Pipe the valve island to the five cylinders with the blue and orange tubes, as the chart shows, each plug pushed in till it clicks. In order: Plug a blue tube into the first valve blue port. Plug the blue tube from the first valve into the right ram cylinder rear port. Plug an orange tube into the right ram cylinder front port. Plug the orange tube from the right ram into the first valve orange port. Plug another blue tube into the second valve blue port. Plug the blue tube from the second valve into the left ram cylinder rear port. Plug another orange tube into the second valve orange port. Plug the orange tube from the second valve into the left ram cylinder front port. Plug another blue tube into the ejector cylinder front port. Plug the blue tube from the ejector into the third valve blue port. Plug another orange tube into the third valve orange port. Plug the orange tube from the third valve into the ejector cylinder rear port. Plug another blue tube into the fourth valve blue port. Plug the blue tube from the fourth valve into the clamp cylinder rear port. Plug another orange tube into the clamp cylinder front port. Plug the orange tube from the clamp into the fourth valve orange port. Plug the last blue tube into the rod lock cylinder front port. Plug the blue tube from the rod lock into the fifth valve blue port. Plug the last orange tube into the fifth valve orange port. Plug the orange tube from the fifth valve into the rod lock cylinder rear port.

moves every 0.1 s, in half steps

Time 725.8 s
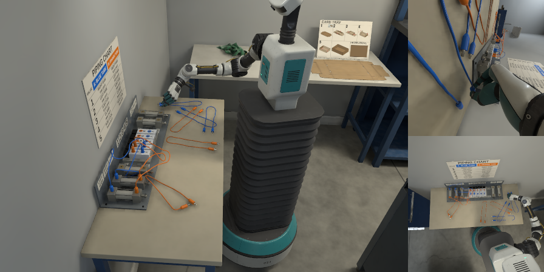C538 R448742634422561486518500402000t515536624i516558625m507544563r490541557l478541552e558701672

R505412473506498461500i503483493m500501499r499501499l500501499
R501420470510502441500
R497434470510506430500t503519493i503482492r500502499
R496446468508516429500t503521491i503479491
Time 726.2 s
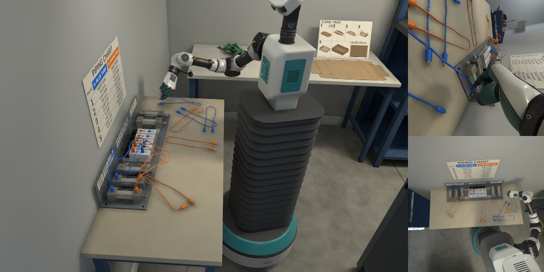C538 R449728630447584490517499401001t515536624i517558625m507545562r490542556l478542551e545700666

R496452466506524427500t503523490i503478490r500501500
R496460466502534429500
R496464466499540434500t503522491
R494470466495544436500
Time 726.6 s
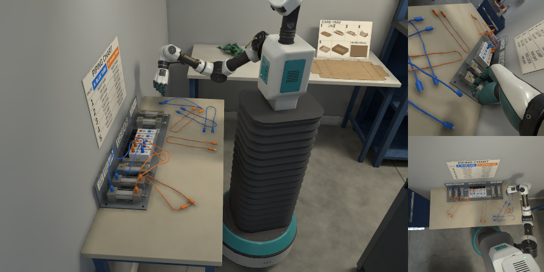C538 R450720624491600497494497400000t514544621i520551623m507545562r490543556l478542551e527698649

R494476466489546439500t503515494
R492482467486548443500t501496503i496504502m500498512r500497510l501497509
R495490476490534465500t501497503
Rt501499502i497501502
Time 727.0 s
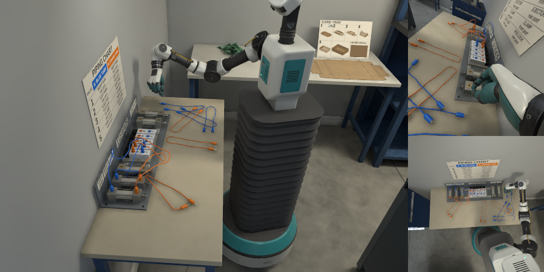C538 R449717618525596487464497407000t514541624i517555625m507543572r490540564l479539558e519694642

Rt501502501i499498501
Ri500496500r500500501
R504494500t501501500
R508490501503500506500t501496500i500502500
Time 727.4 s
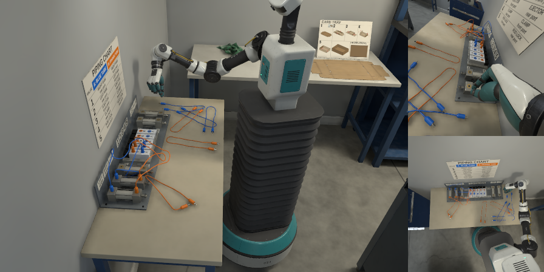C538 R449717617525596487463497407000t514541625i516554626m507543574r490540566l479539560e519694642

R515490506506498515500t500490500i499509500
R526496513514496535500t500487499i498513499
R536506516520492554500i499511499
R545512521526490568500
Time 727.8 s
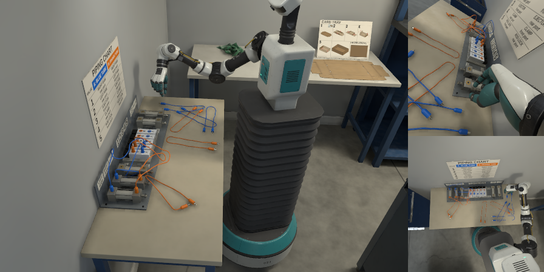C538 R452717620504600496466497406010t515529624i515565625m507544574r490540566l479539560e529700649

R549516523526490572500
R547520521524490572500
R542530517522490570500
R536544516520488568500
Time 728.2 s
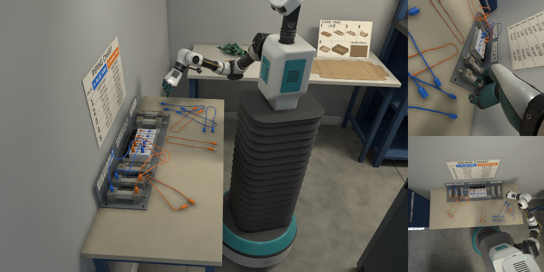C538 R460721626456589511474499404013t515527624i515567625m507544574r490540566l479539560e555703668

R532560515518488568500
R516574514515490559500
R502580514511494545500
R489568509507498525500
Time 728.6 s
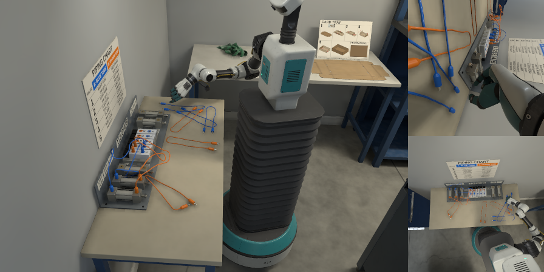C538 R462734629424564515481500402013t515527624i515567625m507544574r490540566l479539560e576706670

R486544504
R488520499500500502500
hold
hold
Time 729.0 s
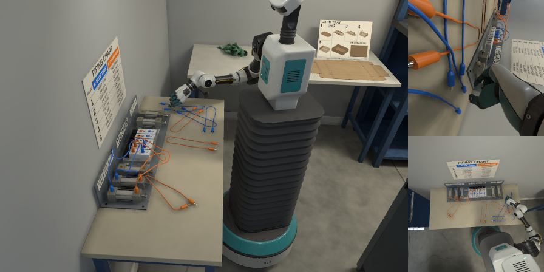C538 R460740630422560515481500402013t515527624i515567625m507544574r490540566l479539560e578710666

hold
R490506501
R478516502
R474526503
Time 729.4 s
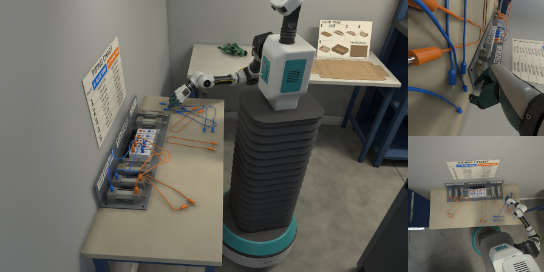C538 R458742630422560515481500402013t515527624i515567625m507544574r490540566l479539560e576711664

R476528503
R484526502
R492520501
R498516498
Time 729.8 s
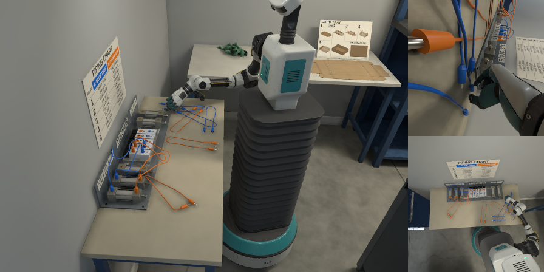C538 R455747631422560515481500402013t515527624i515567625m507544574r490540566l479539560e574713660

R500512500
hold
hold
R502498498
R500496498t501504501i500495501
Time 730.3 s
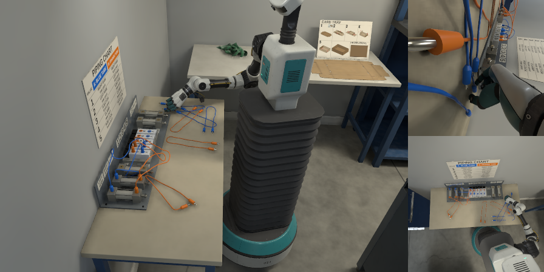C538 R455749631422560515481500402013t514527624i515567625m507544574r490540566l479539560e574714660

Ri501491501
Rt501505500i501495500
Rt501506499i501495499
Rt501511497i502488496m500500499r500500499l500500499
